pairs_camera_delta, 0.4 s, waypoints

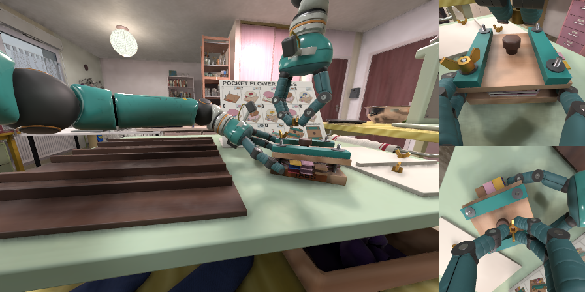R 163 -58 308, 0 97 23, -73 -15 66, 5, tips 0 -12 145, 12 10 146, -12 10 146. L 144 24 346, 82 50 -28, -46 26 -85, 117, tips 0 68 146, 12 -67 146, -12 -65 148. Base. Camera 925, 0 -97 -23

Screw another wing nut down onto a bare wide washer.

R: position x=-31 y=+16 z=-8 rotation rx=-0.4 ry=-13.9 rz=-3.0 grip=-5 thumb thumb_x=+0 thumb_y=+6 thumb_z=-3 index index_x=+0 index_y=-5 index_z=-2 middle middle_x=+0 middle_y=-4 middle_z=-2 | L: position x=+0 y=+2 z=+1 rotation rx=+0.8 ry=+0.1 rz=-0.3 grip=-15 thumb thumb_x=+0 thumb_y=-35 thumb_z=+3 index index_x=+0 index_y=+15 index_z=+3 middle middle_x=+0 middle_y=+35 middle_z=+3 | base forward=+0 left=+0 turn_left=+0.0
